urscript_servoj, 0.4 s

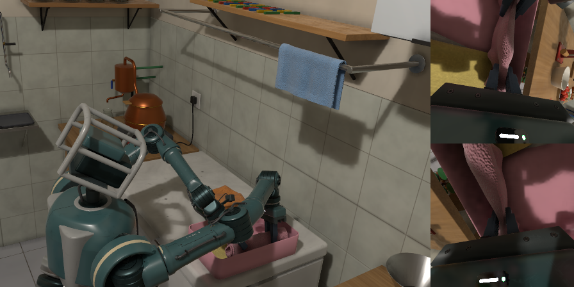R joints 105 6 -107 46 -81 100 -142, 597 -132 52, -2 -27 -96, 2 96 -27, 16. L joints 120 5 -110 101 -102 45 116, 468 -133 68, 49 -43 -75, 0 -87 50, 16. Torso joints 247. Base. Camera -292 -1076 927, 51 77 -39, 85 -53 8
servoj([1.8286, 0.1088, -1.8604, 0.8010, -1.4171, 1.7487, -2.4854]) # right
rq_move(218) # right
servoj([2.0936, 0.0920, -1.9281, 1.7579, -1.7780, 0.7838, 2.0186]) # left
rq_move(218) # left
set_torso([0.247])
set_base([0.000, 0.000, 0.0000])

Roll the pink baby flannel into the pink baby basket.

servoj([1.8164, 0.0807, -1.8621, 0.7768, -1.4204, 1.7463, -2.4804]) # right
rq_move(222) # right
servoj([2.0889, 0.1192, -1.9386, 1.7895, -1.8030, 0.7771, 2.0313]) # left
rq_move(221) # left
set_base([0.000, 0.000, 0.0001])
